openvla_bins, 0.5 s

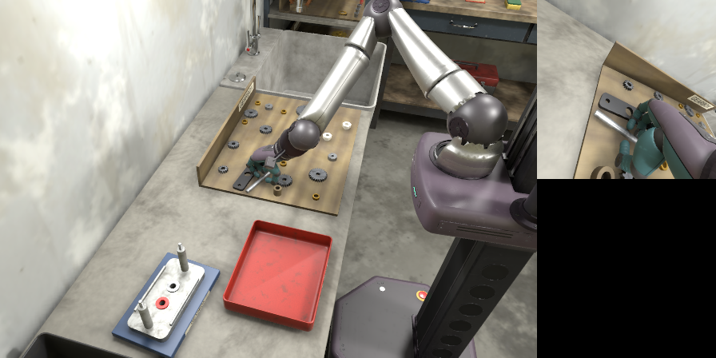R -15 4 1211, -1 73 68, -80 -42 44, 10, tips 17 29 106, 17 65 108, 6 43 74, -10 40 66, -21 39 60. Base. Camera 1697, 1 -73 -68

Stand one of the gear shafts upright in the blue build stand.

128 128 128 128 128 128 26 128 128 128 128 128 128 128 128 128 128 128 128 128 128 128 128 128 128
